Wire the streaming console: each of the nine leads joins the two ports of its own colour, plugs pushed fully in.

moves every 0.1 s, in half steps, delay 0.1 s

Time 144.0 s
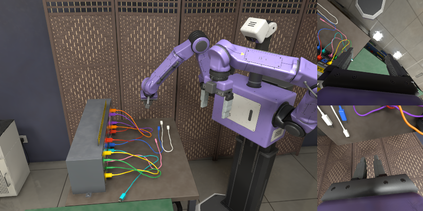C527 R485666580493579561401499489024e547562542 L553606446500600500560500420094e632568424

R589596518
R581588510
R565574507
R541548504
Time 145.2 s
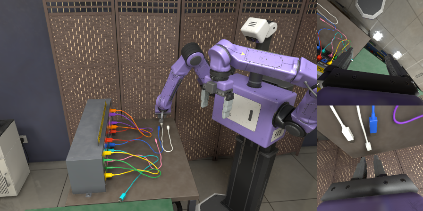C527 R506693585496579561400500493024e538575526 L553606446500600500560500420094e632568424

R501546504
R501524502500498500476
hold
hold
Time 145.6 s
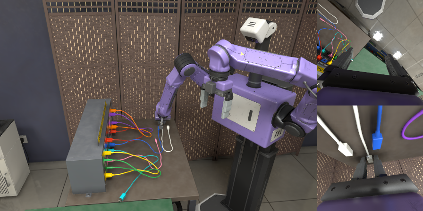C527 R506703585496579561400501492015e532585521 L553606446500600500560500420094e632568424

hold
hold
Re495494510
Re491490518
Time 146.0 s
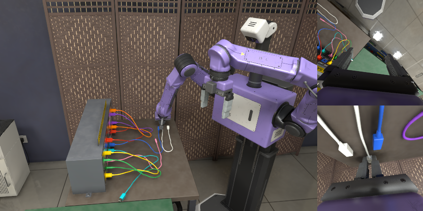C527 R506703585496579561400501492014e532585521 L553606446500600500560500420094e632568424

R499494498
R499466490500496500500
R495434478500492500500
R488406462500484500500
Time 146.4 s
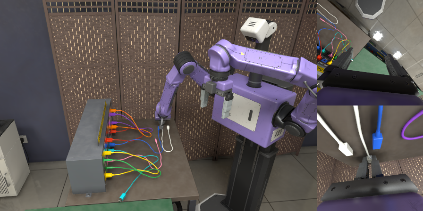C527 R506701585495579561400501491014e532582523 L553606446500600500560500420094e632568424

R477398446500474500500e591410551
R461406428500458500500e593426544
R447420412500446500500e582444541
R437434400500438500500e562458537
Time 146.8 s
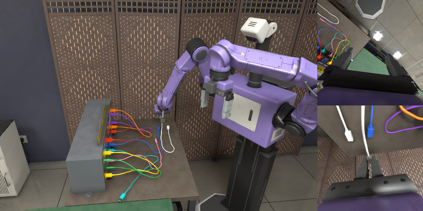C527 R502684576486579559403500476014e547567531 L553606446500600500560500420094e632568424

R431444394500434500500e544470534
R428460397500432500500e524482524
R423474402498432501500e508494512
R421490407498430501500e492502502
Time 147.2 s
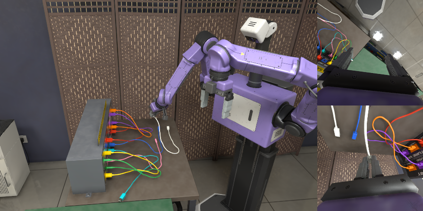C527 R490674558464579549420501440014e557561537 L553606446500600500560500420094e632568424

R419500410498430501500e481508493
R419506410500428500500e473514487
R418510412498430501500e467518481
R414514420498432501500e461526470
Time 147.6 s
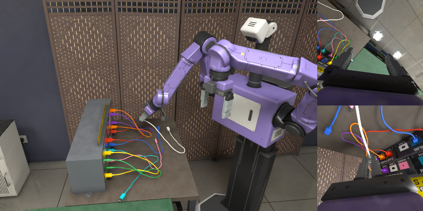C527 R475673541447579530452500412014e554562536 L553606446500600500560500420094e632568424

R411522431498436501500e444530482
R409534443500438500500e407530537
R407544450500442500500
R416560466498456501500
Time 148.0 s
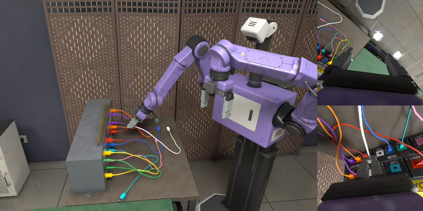C527 R460676528439579506491500400014e543566535 L553606446500600500560500420094e632568424

R435576480498474501500
R454576493
R461562495
R472538496
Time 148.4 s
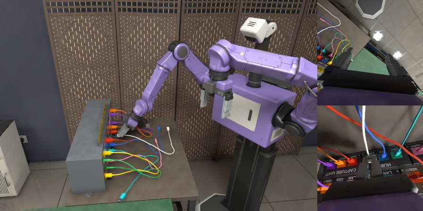C527 R447688523439579493511500401014e524576550 L552606447500600500560500420094e632568424

hold
hold
hold
hold
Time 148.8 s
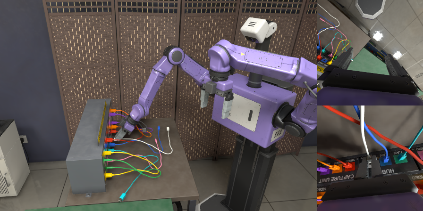C527 R443693523439579493511500401014e519581550 L553606446500600500560500420094e632568424

R496500501
R492500500
R487500500
R485500498
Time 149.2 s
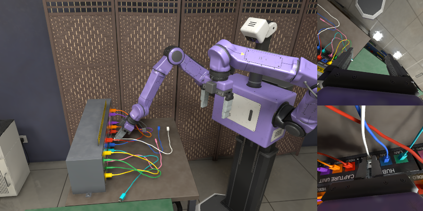C527 R443693523439579493511500401014e519581550 L553606446500600500560500420094e632568424

R483502499499500503500
R479502500
R478506505501500497500e504510459
R477506501502500493500e515512428
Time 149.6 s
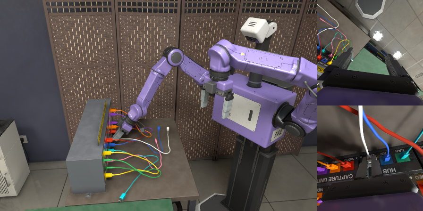C527 R440693523439579493511500401014e518582550 L553606446500600500560500420094e632568424

R477508499502500499500e491516486
R472512496499502509500
R473514500499500504500
R471514503500500494500
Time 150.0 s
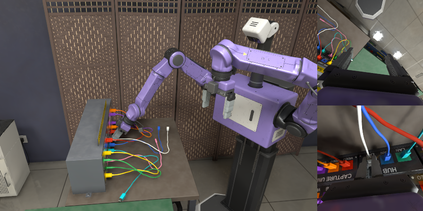C527 R438693523439579493511500401014e518584547 L554606446499600500560501420094e632568424

R475510500501500489500
hold
R476508497
hold
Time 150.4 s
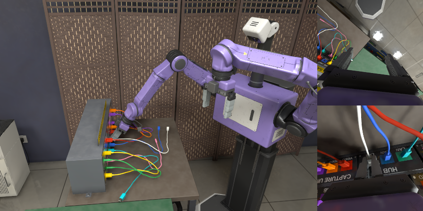C527 R437693522443582493512499401014e521585536 L555606446499600500560501420094e632568424

hold
R486506502500500506500e474496565
R496500501501500510500e466488607
R499498503
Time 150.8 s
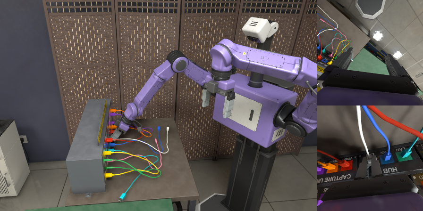C527 R437693522442581493512499401014e521584536 L554606446499600500560501420094e632568424

R501498502497500505510
R500498500499500503500
R503498497
hold
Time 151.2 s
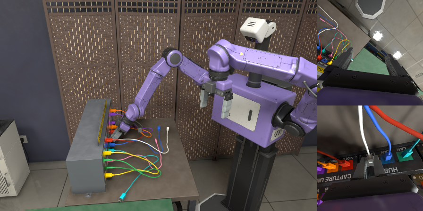C527 R437693523439579493512500401024e517583549 L552606446500600500560500420094e632568424

R504496501
R520476504
R544452507
R566432509
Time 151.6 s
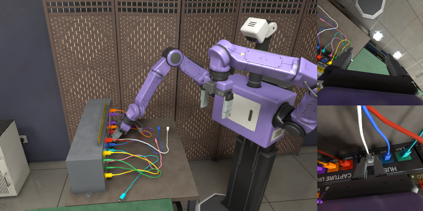C527 R439692523439579493512500401024e518582550 L552606446500600500560500420094e632568424

R577428512500504500503
R581448519500526500500
R584474526502550499500
R588494533502568499500
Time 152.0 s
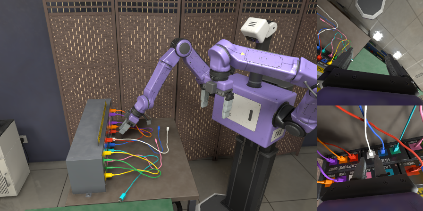C527 R451680525439579495508499400027e529570552 L553606446500600500560500420094e632568424

R590502535502574499500
R595504535500576500500
R597504535499576498500
R596506539499576498500e532496469
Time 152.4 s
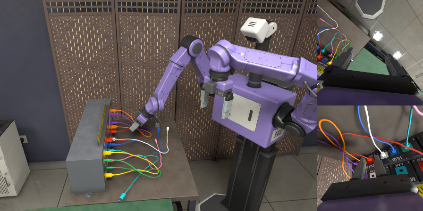C527 R467679530442579521466499406027e541566539 L553606446500600500560500420094e632568424

R596508539501574497500e523498478
R597512547502574499500e517502480
R600518557502576499500e511504482
R601528575502576499500e503508484
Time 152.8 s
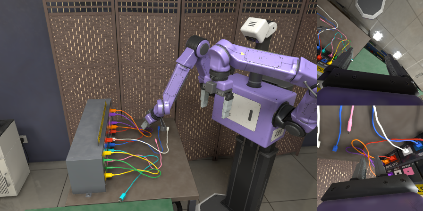C527 R484680537457579544428499431027e546566534 L553606446500600500560500420094e632568424

R601538588499574498500e501512477
R600544599499574498500e495518472
R596544598499572498500
R586540586501564497500e481522479
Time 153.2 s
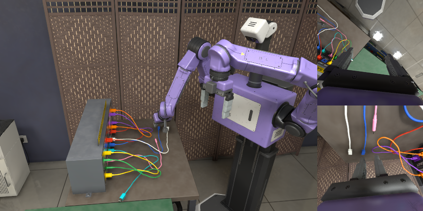C527 R502686551481579558405499470027e547567530 L553606446500600500560500420094e632568424

R570532570502552499500e480520483
R543520543500532500500e486514490
hold
R506502505500504500500
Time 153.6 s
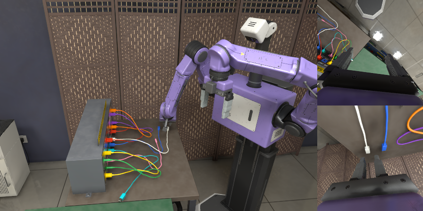C527 R515693565502579561400500503027e544571527 L553606446500600500560500420094e632568424

hold
hold
R499520504499500498497
R499542509
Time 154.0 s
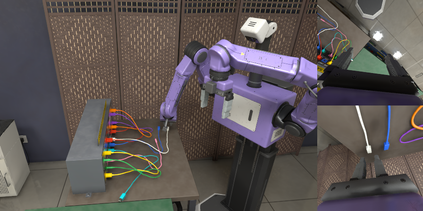C527 R516693565503579561400500505027e544571527 L553606446500600500560500420094e632568424

R500554513
R499548509
R500532506
R501516502500500500476
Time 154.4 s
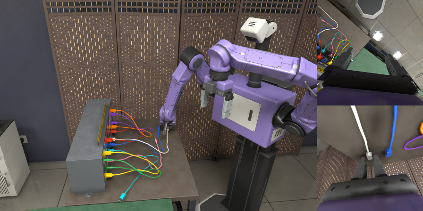C527 R516701567504579561400501505024e538578522 L553606446500600500560500420094e632568424

hold
R502504499
hold
R499498498
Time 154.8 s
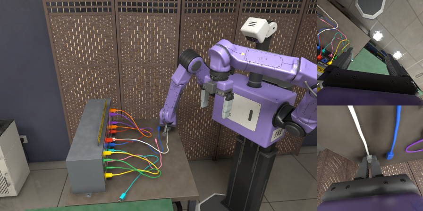C527 R516702567504579562400501505014e537580521 L553606446500600500560500420094e632568424

R491476492500494500500e513478515
R476448482500486500500e532456528
R456422472500474500500e550440539
R439410465500464500500e557438543
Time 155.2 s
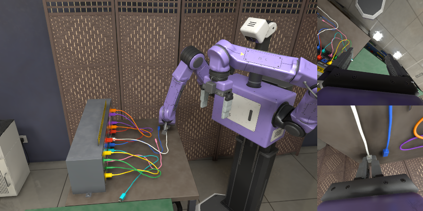C527 R513697565501579561400501500014e539576523 L553606446500600500560500420094e632568424

R427410462500456500500e555444542
R420416458500450500500e548454539
R417430457500444500500e540466536
R419440456501438502500e534472534
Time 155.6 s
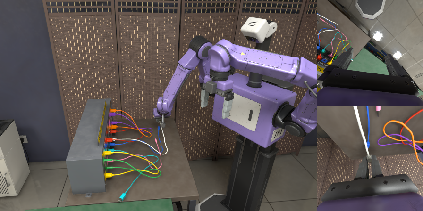C527 R500681558484579559404501473014e549566531 L553606446500600500560500420094e632567424

R419448456501434502500e525476534
R419450454501432502500e516478539
R419452454500432500500
R419454454500432500500
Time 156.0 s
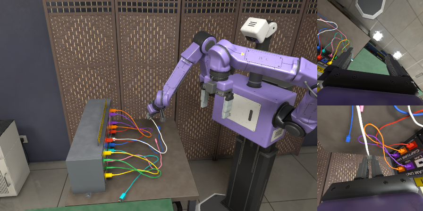C527 R485672550462579548423501437014e554561537 L553606446500600500560500420094e632568424

R419462461498432501500
R415468468498432501500e479492559
R412480479498432501500e464498566
R407488489498434501500e450506574
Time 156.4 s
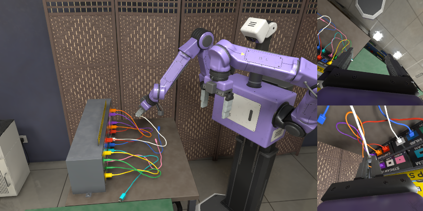C527 R470665544446579527456500410014e553559547 L553606446500600500560500420094e632568424

R405498498499434503500e440514584
R404502503499434503500e434526598
R413516504500442500500
R421528502500454500500
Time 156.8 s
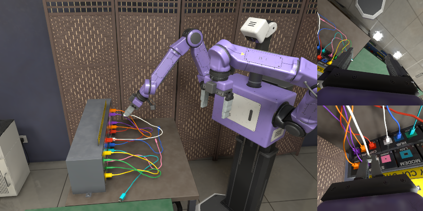C527 R453665543439579503495500400014e543561562 L553606446500600500560500420094e632568424

R435536499500472500500
R449532497
R470520497
hold
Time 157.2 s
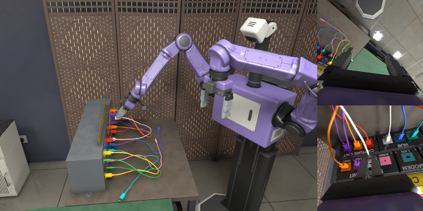C527 R442670543440579493512500401014e531568572 L553606446500600500560500420094e632568424

hold
R503500501
hold
R500502500
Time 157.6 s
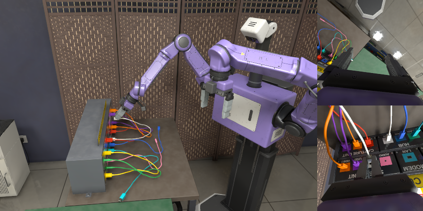C527 R441671543439579493512500401014e530569571 L553606446500600500560500420094e632568424

hold
R497500499
R496498499
R491496499
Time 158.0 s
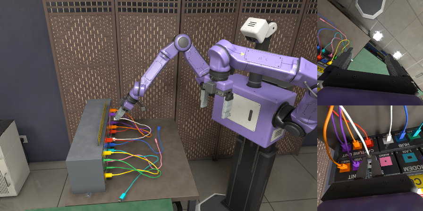C527 R441671543439579493512500401014e530569571 L553606446500600500560500420094e632568424

R487498498
R485500498
R480500498499500503500
R478498496
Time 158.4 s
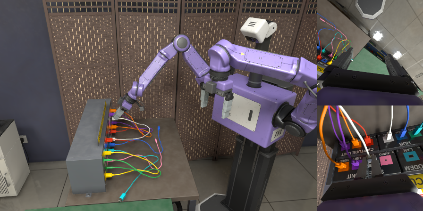C527 R438671543440579493512500401014e528571573 L553606446500600500560500420094e632568424

R476500497501500497500
R476502497501500496500e482518510
R470506499500500506500e492500448
R470510499498500513500e503486401
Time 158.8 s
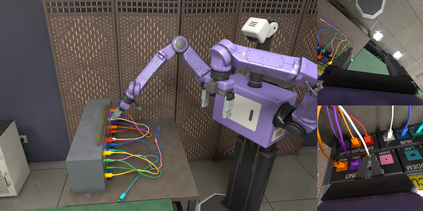C527 R436671542441581493512500401014e526574575 L554606446499600500560501420094e632568424

R470510497500500508500e489506485
R471508494501502496500e477534560
R470508497501500489500
R472508498498498492500
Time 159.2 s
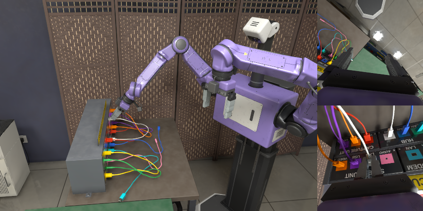C527 R435671542440580494511501401014e525574573 L554606446499600500560501420094e632568424

R474508498
hold
hold
hold
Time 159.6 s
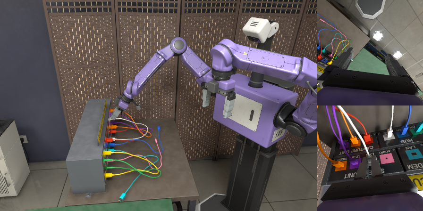C527 R435671542443582493512500401014e523577580 L554605446499600500560501420094e632568424

R484504497498500507500
R493500498499500511500
R497500499
R499498498500500506510
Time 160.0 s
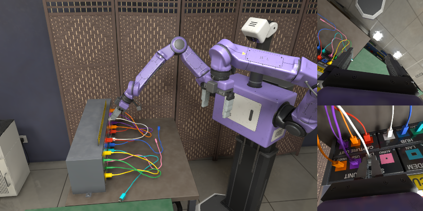C527 R435671542441580493512500401014e525575578 L553606446500600500560500420094e632568424

R499498498
hold
hold
R505494503
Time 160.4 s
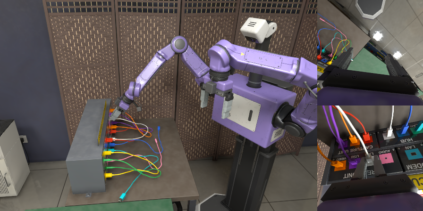C527 R435671542439579493512500401024e526573575 L553606446500600500560500420094e632568424

R522476504
R541458498500500500505
R553458461500496500500e541466498
R553472423500492500500e526474471
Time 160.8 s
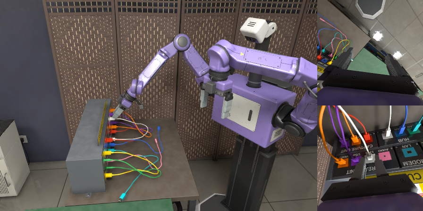C527 R439666542439579493512500401029e530571576 L552606446500600500560500420094e632568424

R547490389500488500500e512482444
R542500378500486500500e506488431
R540504372500486500500e503494428
R540502372500486500500
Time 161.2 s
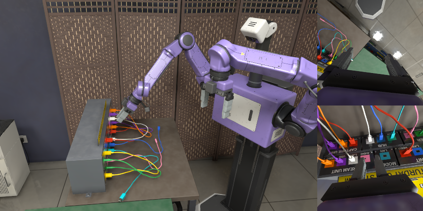C527 R448664523440579489519500402029e533567568 L553606446500600500560500420094e632568424

R542502374500486500500
R542500374498486501500
R540502374498486501500e497510438
R540502372498486501500
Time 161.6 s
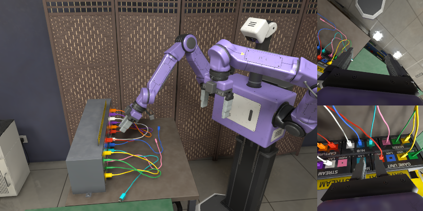C527 R455664500440579484527500404029e534566554 L553606446500600500560500420094e632568424

R540502374500486500500
R540502374500486500500
R540502374500486500500e493526444
R538502373498484501500
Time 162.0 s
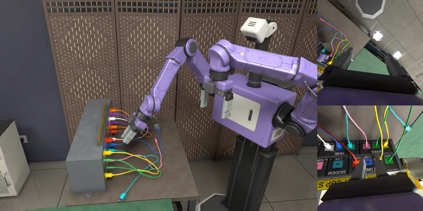C527 R462665477442579479535501406029e534569543 L553606446500600500560500420094e632568424

R533504379498480501500
R527508385498474501500
R520512391500466500500
R514514397500460500500
